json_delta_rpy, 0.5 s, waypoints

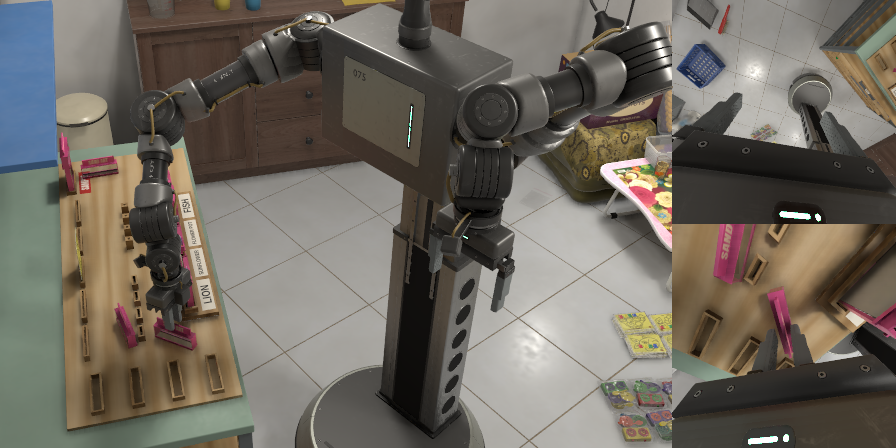R 526 -244 76, 0 0 -100, -93 -36 0, 20. L 409 433 572, 0 0 -100, 0 -100 0, 110. Base. Camera 1228 952 1439, -56 -55 -62, -71 70 2

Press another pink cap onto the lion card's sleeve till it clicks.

{"right": {"position": {"x": -0.3, "y": -0.8, "z": -13.2}, "rotation": {"roll": 0.2, "pitch": 0.0, "yaw": 0.2}, "grip": 0.00}, "left": {"position": {"x": 0.2, "y": -0.3, "z": 0.0}}}
